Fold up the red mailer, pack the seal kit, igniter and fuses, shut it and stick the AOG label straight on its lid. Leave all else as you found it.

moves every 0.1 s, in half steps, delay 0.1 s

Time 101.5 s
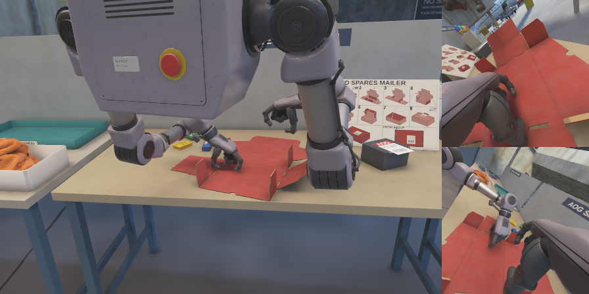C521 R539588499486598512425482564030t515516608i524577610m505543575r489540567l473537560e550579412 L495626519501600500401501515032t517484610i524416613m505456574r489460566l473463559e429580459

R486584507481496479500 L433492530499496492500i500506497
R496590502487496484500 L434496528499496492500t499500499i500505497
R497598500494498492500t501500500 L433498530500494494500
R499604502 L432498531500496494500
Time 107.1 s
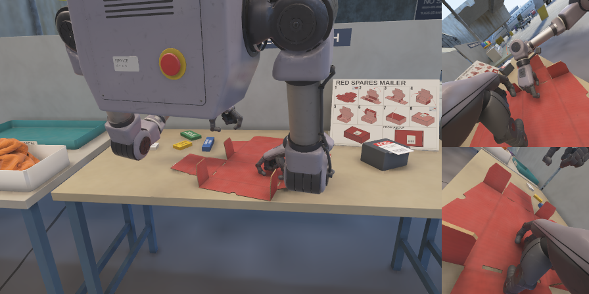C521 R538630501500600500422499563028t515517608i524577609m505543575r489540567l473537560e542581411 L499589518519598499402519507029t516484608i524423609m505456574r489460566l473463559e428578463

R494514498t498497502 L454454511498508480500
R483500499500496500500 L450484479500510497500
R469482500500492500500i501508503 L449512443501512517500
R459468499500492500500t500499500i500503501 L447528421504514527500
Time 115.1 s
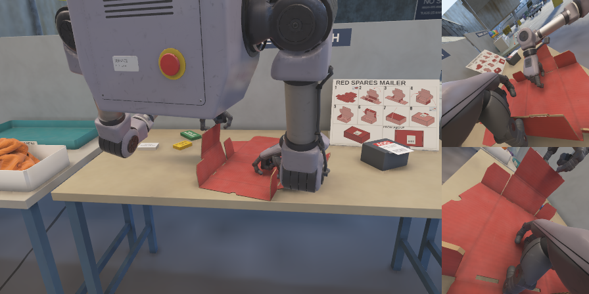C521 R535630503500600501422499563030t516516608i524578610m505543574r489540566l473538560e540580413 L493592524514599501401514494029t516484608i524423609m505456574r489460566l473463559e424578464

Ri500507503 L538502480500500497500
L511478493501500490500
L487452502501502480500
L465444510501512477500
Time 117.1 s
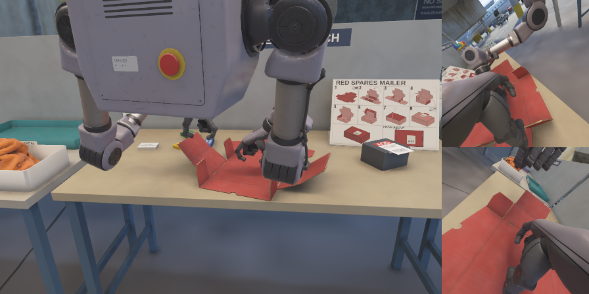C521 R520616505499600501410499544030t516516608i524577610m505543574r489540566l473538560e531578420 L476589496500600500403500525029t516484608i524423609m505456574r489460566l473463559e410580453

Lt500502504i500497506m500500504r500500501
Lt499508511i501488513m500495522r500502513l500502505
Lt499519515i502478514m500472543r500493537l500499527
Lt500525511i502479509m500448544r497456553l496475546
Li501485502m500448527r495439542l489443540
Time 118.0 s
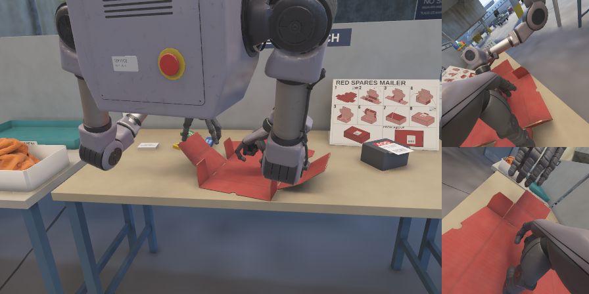C521 R520616505499600501410499544030t516516608i524577610m505543574r489540566l473538560e531578420 L476589496500600500403500525096t515511623i526396625m505399626r485402623l462405607e410580453

Lm500498500l499496498
hold
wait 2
Rt500499503i500503504m500500503
Rt499493511i501511513m500501519r500498511l500499504
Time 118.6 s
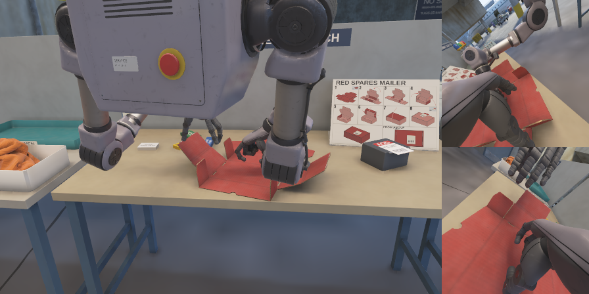C521 R520616505499600501410499544030t516516608i524577610m505543574r489540566l473538560e531578420 L476589496500600500403500525096t515512623i526396625m505394626r484394622l460398603e410580453

Rt499483515i502521515m500520540r500510538l501499523
Rt500476511i502523509m500554546r498538553l496521545
Rt500480504i501513503m500554531r495564542l489557541
Rm500538510r495556518l487563519
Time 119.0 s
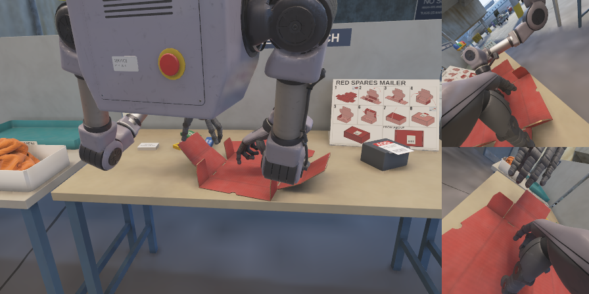C521 R520616505499600501410499544079t515495624i526602625m505576622r488560614l472545596e531578420 L476589496500600500403500525096t515512623i526396625m505394626r484394622l460398603e410580453

Rt500496499i500502499m500519500r498527502l491543499
Ri500502499r499511498l496517494
Rm500506500l499505498
Rl500502499
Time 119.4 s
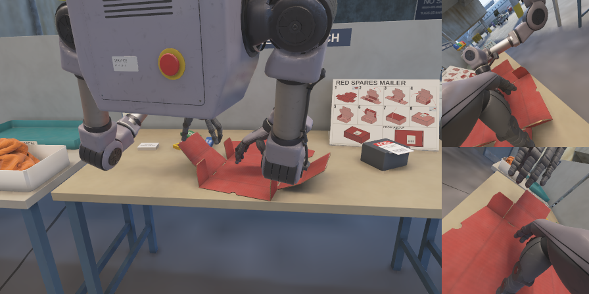C521 R520616505499600501410499544096t515488623i526605624m505605625r484603622l461601604e531578420 L476589496500600500403500525096t515512623i526396625m505394626r484394622l460398603e410580453

hold
hold
R499504502t500503501i500498501m500497500r500498500l500498501 L498502499t500498501i500501500
R487528510498500499500t500502501l500499500 L495510496500504500500t500491502i500504501m500504500r500503500l501503501
R476550516497500497500m500498500 L492520494500506500500t500488501i499507500m500507499r501507500l501505503
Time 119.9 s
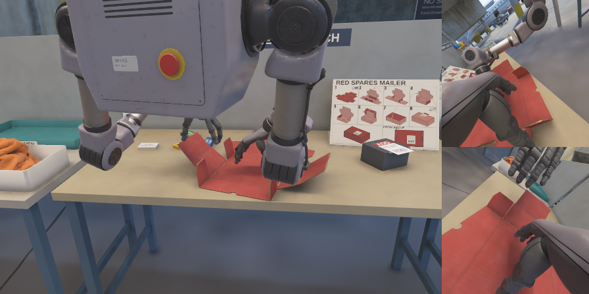C521 R520617505499600501410499544096t515489623i526605625m505605625r484605622l461599605e530578421 L476589496500600500403500525096t515511623i526398626m505394626r484394622l460398603e409580453

R480548512 L491526492500508500500t500487501i499507500m500510500r501510500l501507503
R492532504 L491526492500508500500t500489500i499506499m500511500r501510499l501506503
R500518500 L494524492500508500500t500490500i499507499m500511500r501510499l501505502
R500514500 L494526492500508500500t500489500i499508500m500511500r501510500l501506502
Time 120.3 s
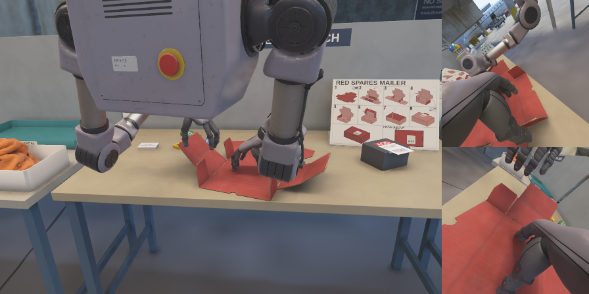C521 R517626507500600499410500544096t515490624i526603625m505604625r484604622l461597606e529578422 L474595494500600500405500530074t515496625i525408626m505406625r485406622l462406607e408580450

R500514500 L494526495500508500500t500489500i499510500m500511500r501511500l502507502
R501518498498500499500 L495526496500508500500t500491500i499510500m500511500r501511500l502509502
R501520498 L497528497500506500500t500498500i499510500m500510500r501511500l502510501
R501524498 L498528499500506500500t500498500i500504500m500505500r500505500l502510500
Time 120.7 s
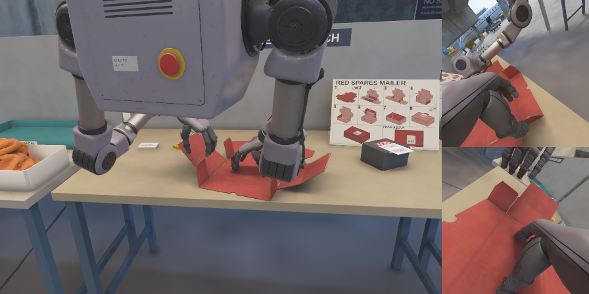C521 R517627507499600501410498544096t515490624i526603625m505603624r484604622l461597606e530578422 L473600493500600500407500536049t515484625i524420626m505420625r486419621l464415609e408581447

R501526498m500502501 L500528500t500498500i500504500m500504500r500504500l501504500
R503528497m500503502 L500526500t500494499i500504499m500501500r500501500l501504500
R503528497 L500526500t500501500i500502500m500501500l500501500
Rt499502501 L498526499t500499500i500501500m500501500l500502500
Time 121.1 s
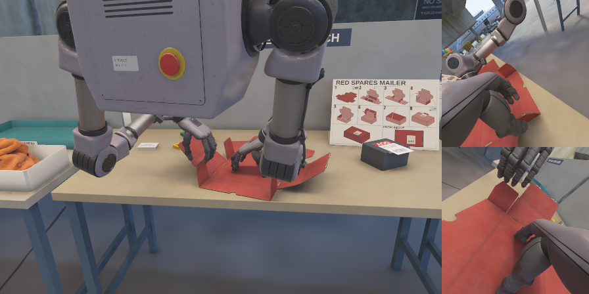C521 R516627508498600501410498543096t516489623i526603625m505602624r484604622l461597606e530577422 L473606493500600500407500538041t516481624i523426625m505424625r487424622l466423610e408581445

Rm500504503 L500526500t499501500i500499500
Rt499503501 L500526500
Rm500505503 L503524500
L504526498
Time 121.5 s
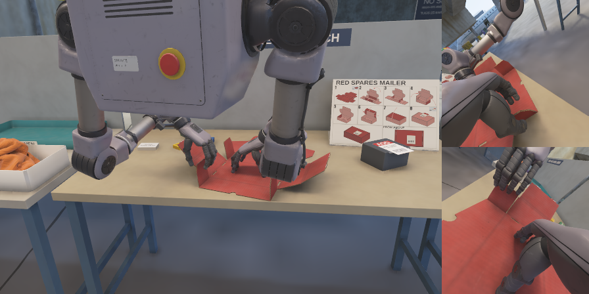C521 R516627508498600502410497543096t516489623i526603625m505602624r484604622l461597606e530578422 L474611493500600500407500538041t515481624i523425625m505425625r487424622l466424609e409582443

Rm500505502 L507524495
Rt498503501m500506502 L507522495
L503514497
hold
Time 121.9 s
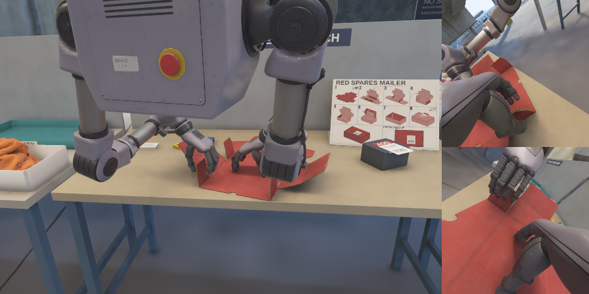C521 R517627508497600502410497543096t516489624i526603625m505602625r484604622l461597606e530578422 L475616492500600500407500538041t515481624i523425625m505425625r487424622l466424609e411583441

hold
Rm500506501 L499498502t500498500i500501500m500502500r500502500l500501500
Rm500507501 Lt500495500i500505500m500505500r500505500l501504500
hold
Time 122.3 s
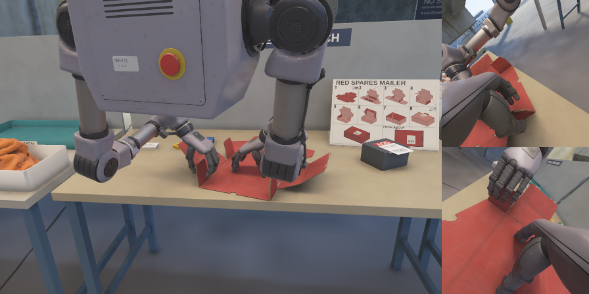C521 R517627508497600502410497543096t516490624i526603625m505603625r484604622l461597606e530578422 L476617492500600500407500538038t515480624i523426625m505427625r487426622l466425609e411583441

Rm500507501 Lt500495500i500505500m500505500r500505500l501504500
Lt500496500i500505500m500505500r500505500l501504500
Rt498503501m500507501 Lt500496500i500505500m500505500r500505500l501505500
Lt500496500i500505500m500505500r500505500l501505500
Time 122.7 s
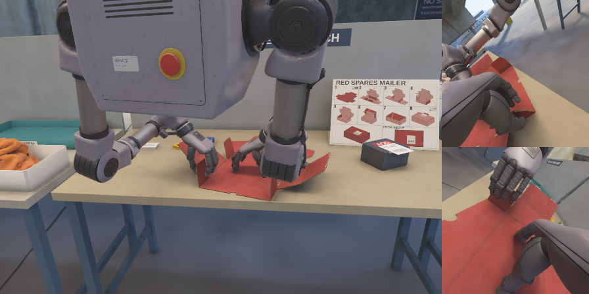C521 R517627508497600502410497543096t516490624i526603625m505603625r484604622l461597606e530578422 L476617492500600500407500538026t515474624i522433625m505434625r487433622l467431610e411583441

Rt497503501m500508501 Lt500496500i500505500m500505500r500505500l501505500
Lt500496500i500505500m500505500r500505500l501505500
Lt500495500i500505500m500505500r500505500l501505500
Rt497502500 Lt500495500i500505500m500505500r500505500l501506500
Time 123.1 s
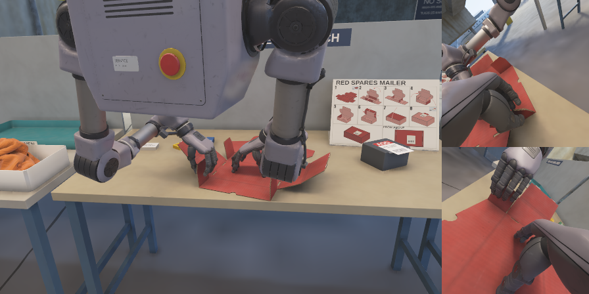C521 R517627508497600502410497543096t515490624i526603625m505603625r484604622l461597606e530578422 L476617492500600500407500538017t515470624i522438625m505439625r488438622l468436610e411583441

Lt500495500i500505500m500505500r500505500l501506500
Rm500508500 Lt500495500i500505500m500505500r500505500l501506500
Lt500495500i500505500m500505500r500505500l501506500
Lt500495500i499505500m500505500r500505500l501505500
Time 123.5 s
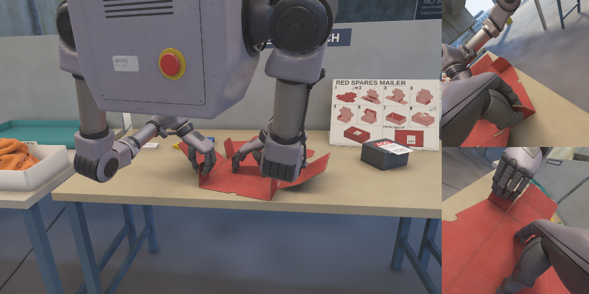C521 R517627508497600502410497543096t515490623i526603625m505604625r484604622l461597606e530578422 L476617492500600500407500538005t515465625i521444626m505445625r488444622l470443610e411583441

L497500500t500494500i500505500r500504500
Lt501494498i500503499m500502499r500505500l501504500
Lt502482493i499507496m500504497r500503499l501504500
Lt504472487i499512494m500507496r500505498
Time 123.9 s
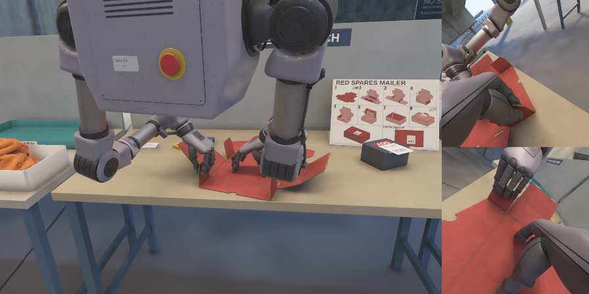C521 R517627508498600502410497543096t515490623i526603625m505604625r484604622l461597606e530578422 L475617492500600500407500538000t515463625i521449625m505448625r489448622l471448610e411583441

Lt504470486i499512494m500507496r500505498l500504499
Lt504470486i499513494m500508496l501505498
Rt497503500 L499496504r500505498
L502490507501498498500r500506497l500504499
Rt497504500 L504486511504498498500t505470486l500503499
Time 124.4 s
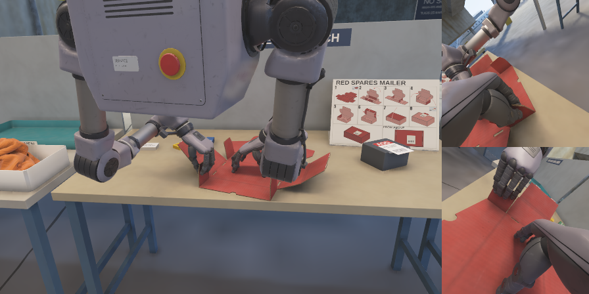C521 R517627508498600502410497544096t515490623i526603625m505604625r484604622l461597606e530578422 L475617492500600500408500538000t514462624i521450624m505449625r489448622l471449610e411583441

L505484515l500504499
Rt498505501m500507501 L506482521505500497500
L509482523507500495500
L512482526507498495500
